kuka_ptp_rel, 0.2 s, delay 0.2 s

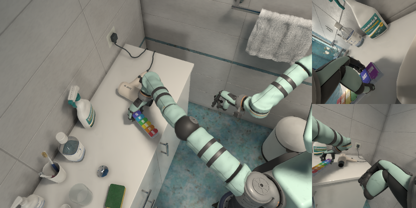R joints 130 30 -92 111 -151 75 -61, 471 162 176, 18 54 -82, 98 -3 20, 0, tips 18 37 68, 15 40 104, 5 37 63. L joints 104 46 -121 33 -121 113 -109, 636 464 49, -10 5 -99, 28 -96 -8, 34, tips 13 -14 104, 18 -61 105, 4 -61 105. Torso joints 171. Camera 29 556 1195, 47 -15 -87, -40 -91 -6

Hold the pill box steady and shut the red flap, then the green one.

L: PTP_REL {A1 -0.88, A2 1.71, A3 1.01, A4 3.27, A5 -0.58, A6 -5.19, A7 0.84}
L: GRIP(19.7)
L: SET_thumb({thumb_x 1.3, thumb_y 0.4, thumb_z 1.0})
